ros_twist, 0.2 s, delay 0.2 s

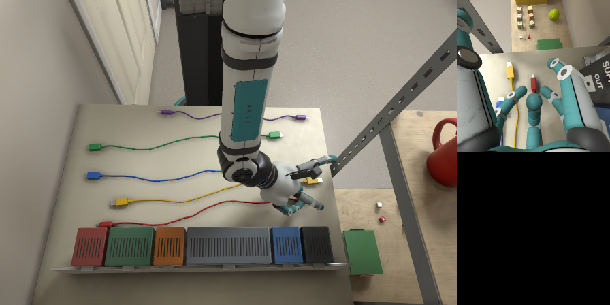R 590 86 45, 18 67 -72, 42 -72 -56, 91, tips 0 -119 127, 49 -16 155, 12 17 146, 13 -17 93, -20 -7 146. Base. Camera 768 -174 756, -41 13 -90, 19 98 6

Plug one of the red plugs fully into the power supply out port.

twist: {linear: {x: 0.005, y: 0.015, z: -0.053}, angular: {x: 0.00, y: 0.00, z: 0.09}}
gripper: {position: 0.090}
thumb: {thumb_x: 0.000, thumb_y: 0.000, thumb_z: 0.000}
index: {index_x: 0.055, index_y: -0.018, index_z: -0.012}
middle: {middle_x: 0.000, middle_y: 0.000, middle_z: 0.000}
ring: {ring_x: 0.000, ring_y: 0.000, ring_z: 0.000}
little: {little_x: 0.000, little_y: 0.000, little_z: 0.000}
cmd_vel: {linear: {x: 0.000, y: 0.000}, angular: {z: 0.00}}
